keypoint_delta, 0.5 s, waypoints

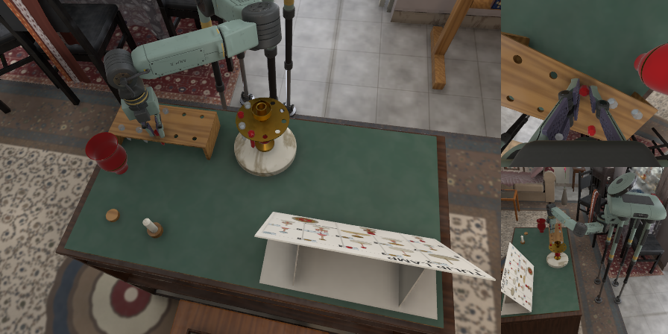R -352 814 580, 0 100 0, -97 0 -25, 16. Base. Camera 920, -8 88 48, 100 9 0

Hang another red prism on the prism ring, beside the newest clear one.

R513391503495499502506499499
